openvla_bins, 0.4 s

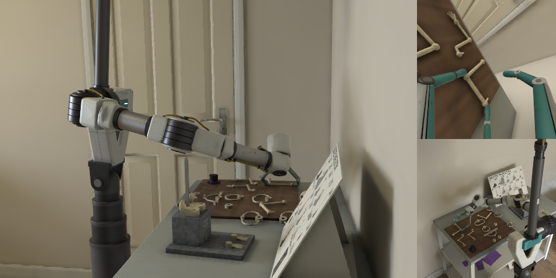R 285 150 1814, 16 44 88, 90 -44 6, 105, tips 0 -61 199, 45 26 200, -54 34 200. Camera 485, -3 -99 -16

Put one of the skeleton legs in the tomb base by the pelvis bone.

128 125 127 128 128 128 132 128 128 128 128 128 128 128 128 128
